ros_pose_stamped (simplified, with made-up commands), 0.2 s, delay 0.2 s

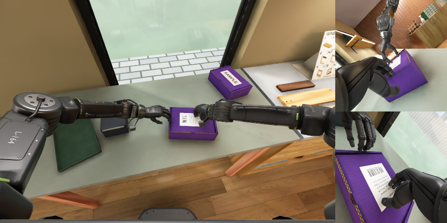R 526 -150 946, 3 0 -100, 93 37 3, 34, tips 13 16 104, 17 63 105, 3 63 105, -11 64 102, -23 65 92. L 522 15 936, 7 -51 -86, -11 85 -52, 32, tips 12 -17 104, 18 -60 105, 3 -62 106, -10 -61 102, -23 -63 92. Base. Head 0 52. Camera 126 0 1519, 62 0 -79, 0 -100 0
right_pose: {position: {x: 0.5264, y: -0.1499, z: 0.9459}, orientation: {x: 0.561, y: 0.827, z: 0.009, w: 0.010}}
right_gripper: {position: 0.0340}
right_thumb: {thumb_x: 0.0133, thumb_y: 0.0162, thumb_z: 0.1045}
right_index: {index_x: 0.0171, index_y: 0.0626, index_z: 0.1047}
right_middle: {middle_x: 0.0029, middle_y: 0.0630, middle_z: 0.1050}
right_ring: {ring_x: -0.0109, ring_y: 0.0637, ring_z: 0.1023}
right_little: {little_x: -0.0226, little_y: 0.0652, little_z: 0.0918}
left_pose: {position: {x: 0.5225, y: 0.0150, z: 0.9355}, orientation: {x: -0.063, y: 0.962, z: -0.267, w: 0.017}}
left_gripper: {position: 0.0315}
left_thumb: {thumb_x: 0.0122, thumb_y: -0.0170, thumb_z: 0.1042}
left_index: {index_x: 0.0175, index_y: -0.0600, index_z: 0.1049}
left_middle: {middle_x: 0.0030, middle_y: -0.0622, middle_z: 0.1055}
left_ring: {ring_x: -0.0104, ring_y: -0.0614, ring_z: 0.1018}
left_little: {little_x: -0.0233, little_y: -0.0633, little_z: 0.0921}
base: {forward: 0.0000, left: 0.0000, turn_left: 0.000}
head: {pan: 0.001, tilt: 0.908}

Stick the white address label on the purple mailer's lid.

right_pose: {position: {x: 0.5275, y: -0.1547, z: 0.9434}, orientation: {x: 0.563, y: 0.827, z: 0.007, w: 0.009}}
right_gripper: {position: 0.0367}
right_thumb: {thumb_x: 0.0117, thumb_y: 0.0144, thumb_z: 0.1044}
right_index: {index_x: 0.0181, index_y: 0.0636, index_z: 0.1057}
right_middle: {middle_x: 0.0034, middle_y: 0.0632, middle_z: 0.1057}
right_ring: {ring_x: -0.0109, ring_y: 0.0630, ring_z: 0.1023}
right_little: {little_x: -0.0227, little_y: 0.0654, little_z: 0.0918}
left_pose: {position: {x: 0.5230, y: 0.0149, z: 0.9287}, orientation: {x: -0.064, y: 0.964, z: -0.259, w: 0.015}}
left_gripper: {position: 0.0169}
left_thumb: {thumb_x: 0.0121, thumb_y: -0.0171, thumb_z: 0.1042}
left_index: {index_x: 0.0185, index_y: -0.0600, index_z: 0.1059}
left_middle: {middle_x: 0.0040, middle_y: -0.0512, middle_z: 0.1035}
left_ring: {ring_x: -0.0104, ring_y: -0.0609, ring_z: 0.1018}
left_little: {little_x: -0.0232, little_y: -0.0635, little_z: 0.0921}
base: {forward: 0.0000, left: 0.0001, turn_left: 0.000}
